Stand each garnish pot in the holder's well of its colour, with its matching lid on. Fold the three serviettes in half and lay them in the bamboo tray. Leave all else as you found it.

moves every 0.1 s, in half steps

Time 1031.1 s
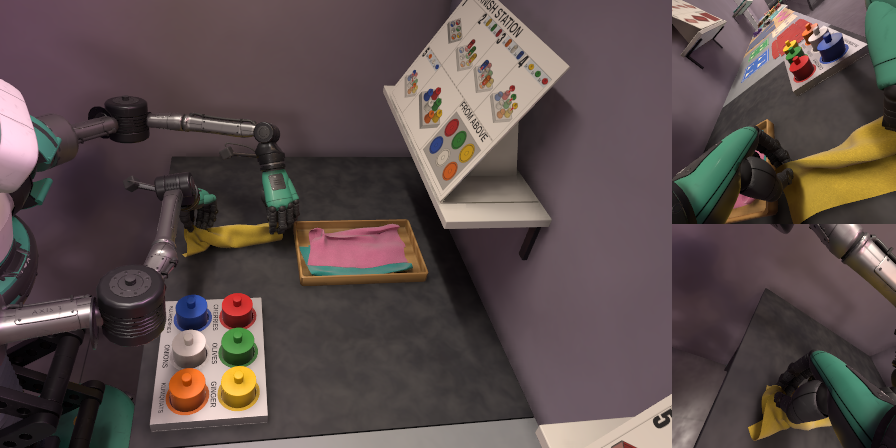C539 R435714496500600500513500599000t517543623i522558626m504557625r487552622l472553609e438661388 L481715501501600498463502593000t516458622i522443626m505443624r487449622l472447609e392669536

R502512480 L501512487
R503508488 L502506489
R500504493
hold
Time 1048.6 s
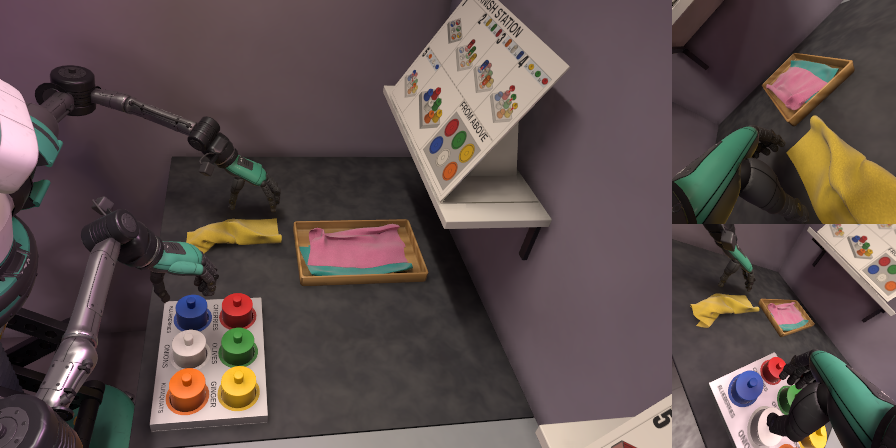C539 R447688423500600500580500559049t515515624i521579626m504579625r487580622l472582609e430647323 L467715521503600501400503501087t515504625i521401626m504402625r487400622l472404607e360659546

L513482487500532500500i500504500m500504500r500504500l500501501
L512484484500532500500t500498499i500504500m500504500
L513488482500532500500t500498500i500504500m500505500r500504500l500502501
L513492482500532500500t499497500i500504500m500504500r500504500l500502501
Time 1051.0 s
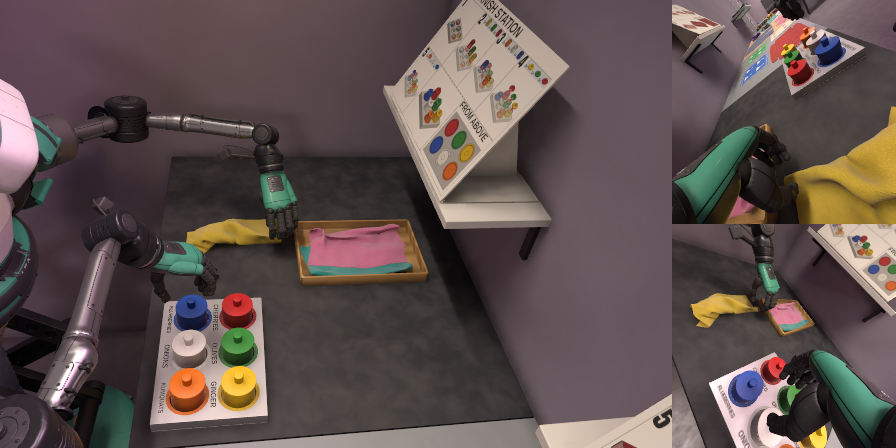C539 R447688423500600500580500560049t515515624i521579626m504579625r487580622l472582609e430647323 L480715499502600498465503594033t515477624i521430625m504429625r487427622l472425609e392669537

hold
L497502501
L496510502501500503500
L495518504501498503500
L493524503501498503500
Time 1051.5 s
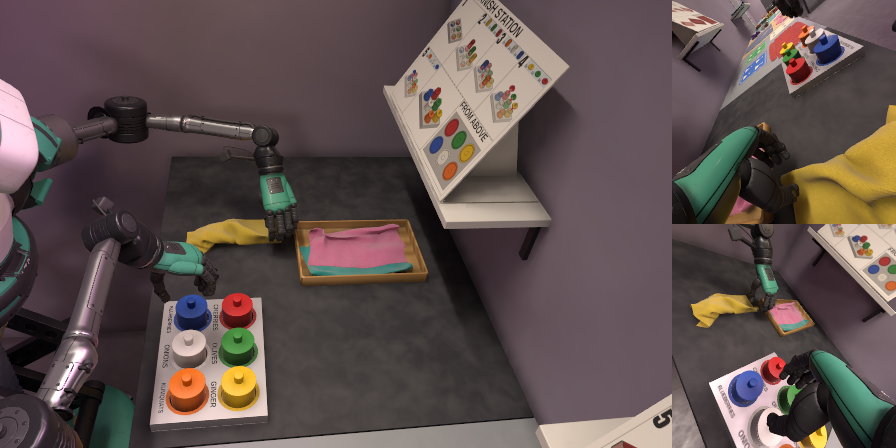C539 R447688423500600500580500559049t515515624i521579626m504579625r487580622l472582609e430647323 L480717500501600498465502594036t515479625i521428625m504427625r487427622l472425609e391669537

L493524503
L498518496
L500514488e503498499
Re498492499 L500512484
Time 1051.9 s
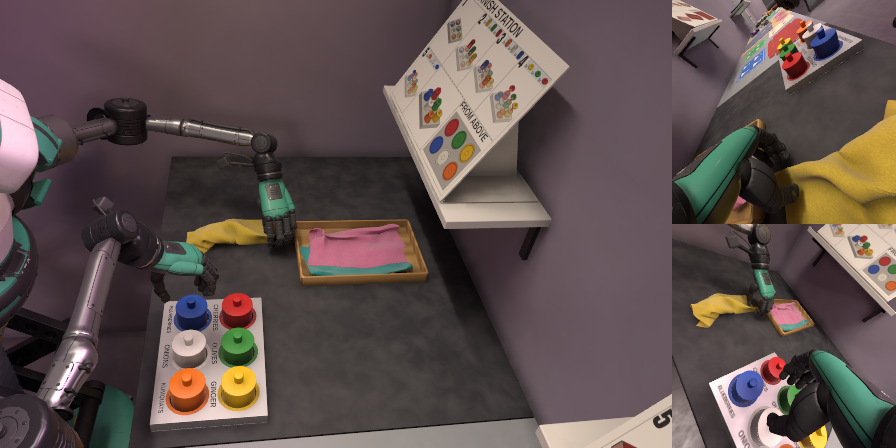C539 R447688423500600500580500559049t515515624i521579626m504579625r487580622l472582609e430647323 L479721499500600498464502593036t515479625i521428625m504427625r487427622l472425609e391670537

L502512485
L502512485
L502510485
L500506488
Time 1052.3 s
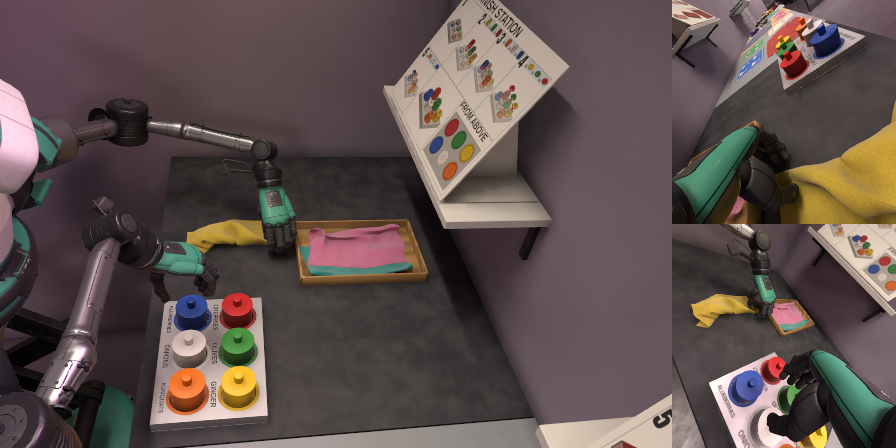C539 R447688423500600500580500559049t515515624i521579626m504579625r487580622l472582609e430646323 L480724496500600498464502593036t515479625i521428625m504427625r487427622l472425609e392671536

L499504495t500498500i500502500m500502500r500502500l500502500
Lt501494499m500501500r500506500l500506500
L498504503t501496500i500502500m500502500r500503500l500502500
L497504505t501496499r500505500l500505500
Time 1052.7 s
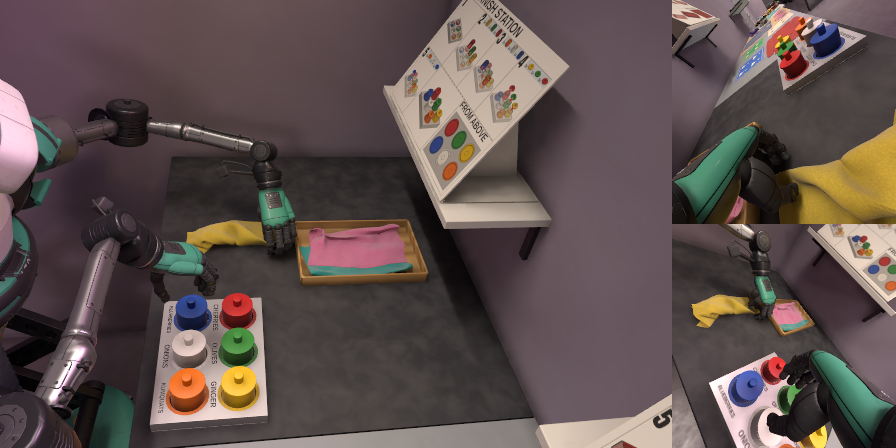C539 R447688423500600500580500559049t515515624i521579626m504579625r487580622l472582609e430646323 L479724496500600498464502593033t515477624i521430625m504429625r487431622l472429609e392671536

L497502505t501492498i500504499m500502499r500504500l500504500
L497502505t500497500i500504500m500504500r500502500l500502500
Lt501497500i500502500m500501500r500502500l500502500
L498500503t500502501m500501501r500499500l500499500
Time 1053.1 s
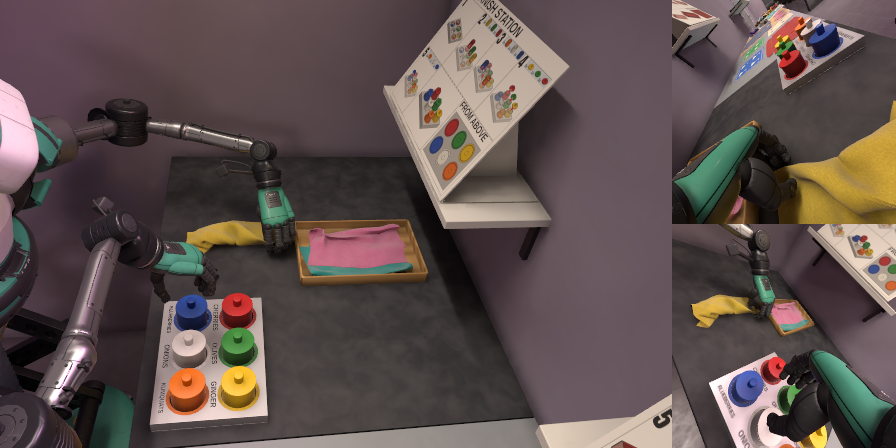C539 R447688423500600500580500559049t515515624i521579626m504579625r487580622l472582609e430646323 L479724496500600498464502593024t515472624i521433625m504432625r487434622l472432609e391671536

L499502502t500499500i500501500r500502500l500502500
Lt500493498i500505499m500503499r500503500l500503500
Lt500500501i500501500m500501499r500501500l500501500
Lt500495499i500503499m500502499r500503500l501503500
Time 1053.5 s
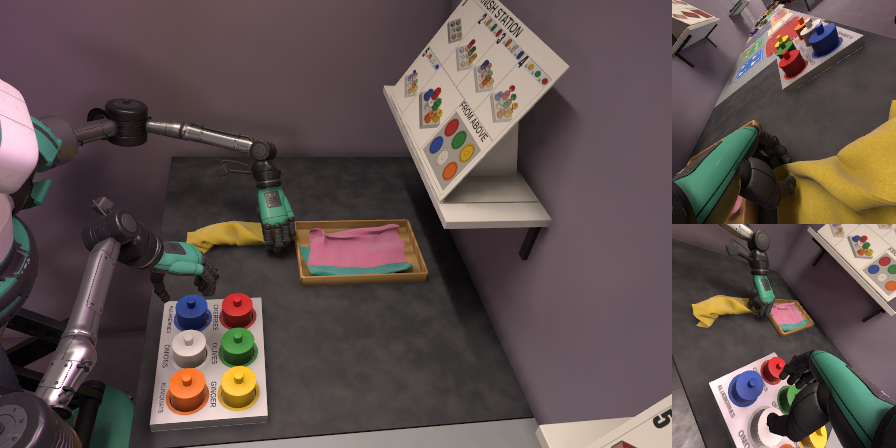C539 R447688423500600500580500559049t515515624i521579626m504579625r487580622l472582609e430646323 L479724497500600498464502593019t515468623i521436625m504433625r487436622l472434609e391671536

L500500500t500505502i500497501m500500501r500497500l501497500
Lt500503501i500500501m500501501r500499500l500499500
L499500502t500499500i500500501m500499500r500502500l500502500
L498500503t501491498i500506499m500502499r500504500l500505500
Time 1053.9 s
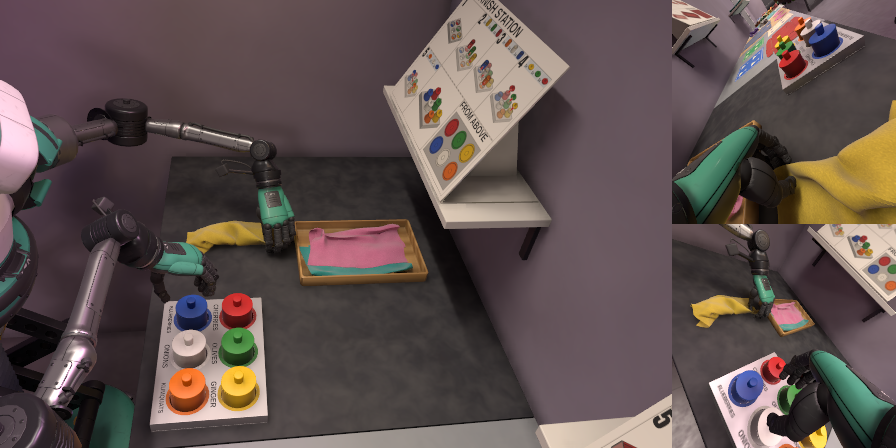C539 R447688423500600500580500559049t515515624i521579626m504579625r487580622l472582609e430646323 L479724497500600498464502593018t515468624i521436626m504433625r487437622l472435609e391671536

L499500506t500500501i500502500m500503500r500502500l500502500
L500500504t500499500i500503499m500501500r500503500l500503500
L498498503t500493498i500506498m500503499r500503500l500503500
L498500503t501484494i499511496m500505498r500504500l500504500
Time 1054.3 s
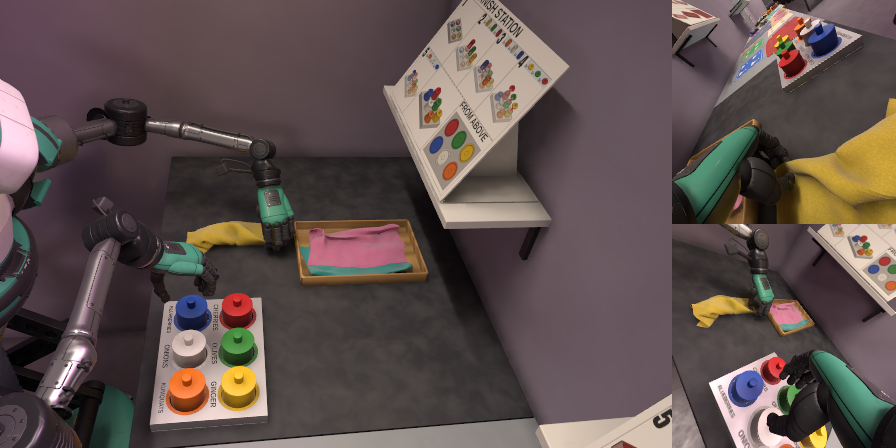C539 R447688423500600500580500559049t515515624i521579626m504579625r487580622l472582609e430646323 L478724498500600498464502593007t516461622i521442624m504436624r487440622l472439609e391671537

L498498503t501484494i499510497
L498498503
L498498503m500502500
L498500503t502490496i500508498m500502500r500501500l500501500
